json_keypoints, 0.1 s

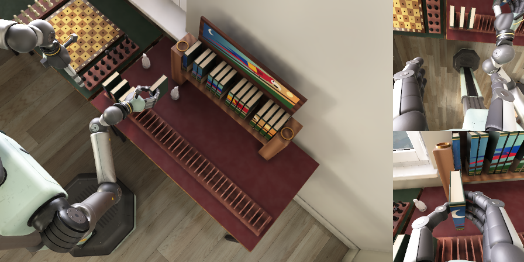R 660 5 253, 91 -2 -41, -2 -100 1, 19, tips 0 -20 145, 23 17 147, 0 17 147, -23 17 146. L 434 191 507, 0 0 -100, 0 -100 0, 126, tips 0 76 145, 23 -74 147, 0 -74 147, -23 -74 147. Base. Camera 302 -487 1552, 26 16 -95, 67 -74 6
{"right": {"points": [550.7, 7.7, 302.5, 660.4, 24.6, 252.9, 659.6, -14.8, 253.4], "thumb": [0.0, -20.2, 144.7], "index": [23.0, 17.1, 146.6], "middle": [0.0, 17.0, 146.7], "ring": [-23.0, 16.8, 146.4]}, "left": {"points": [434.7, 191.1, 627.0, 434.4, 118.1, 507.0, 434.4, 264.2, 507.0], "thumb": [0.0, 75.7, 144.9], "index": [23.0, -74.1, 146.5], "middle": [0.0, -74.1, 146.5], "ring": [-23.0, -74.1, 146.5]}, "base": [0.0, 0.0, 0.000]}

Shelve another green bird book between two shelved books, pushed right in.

{"right": {"points": [585.9, -12.5, 328.8, 696.1, -3.5, 280.4, 695.5, -28.0, 280.7], "thumb": [0.0, 4.1, 133.5], "index": [23.0, 3.2, 141.5], "middle": [0.0, 3.6, 141.9], "ring": [-23.0, 3.6, 141.8]}, "left": {"points": [434.7, 191.0, 627.0, 434.4, 118.1, 506.9, 434.4, 264.2, 507.1]}}
